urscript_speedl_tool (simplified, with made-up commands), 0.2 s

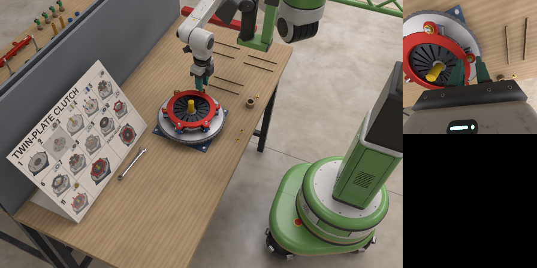R 4 1125 1141, -1 100 0, 58 0 82, 28. Base. Camera 1250, 0 79 62, 100 0 0

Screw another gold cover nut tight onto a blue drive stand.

speedl(in_tool([0.001, 0.000, -0.051, 0.00, 0.00, 0.00]), a=5)
rq_move(179)
set_base([0.000, 0.000, 0.00])
